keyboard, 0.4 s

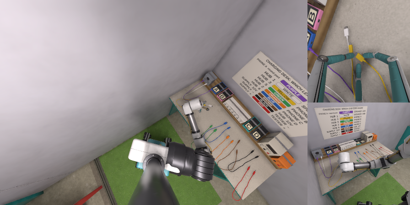R 442 1116 394, 45 86 25, -75 51 -42, 28, tips 0 -21 200, 18 10 199, -18 10 199. Base. Camera 1142, 0 93 36, 100 0 0

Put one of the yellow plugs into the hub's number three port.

> a1 f6 x10 thumb 0 5 0 index -4 -2 0 middle 4 -2 0
